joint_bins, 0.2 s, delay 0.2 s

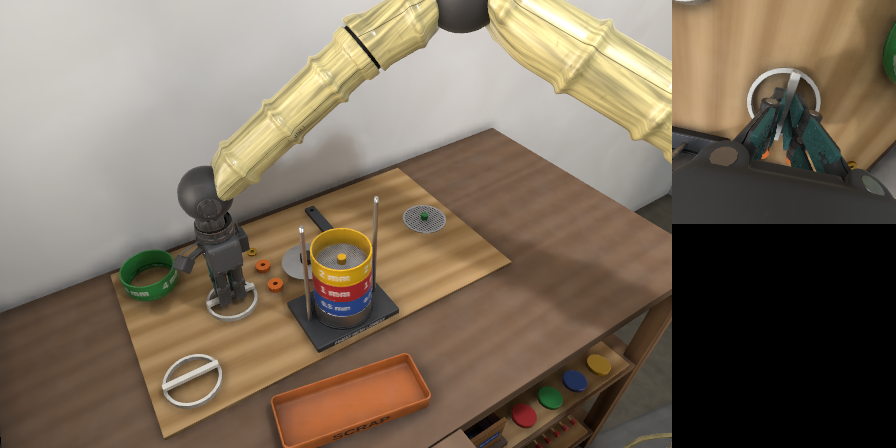R joints 117 22 30 80 132 53 -12, 883 -234 41, 0 0 -100, 66 -76 0, 9. Torso joints 595. Base. Camera 552 348 748, 16 -74 -65, -98 -18 -3

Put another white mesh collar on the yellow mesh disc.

137 128 128 129 132 135 126 0 129 128 128 128
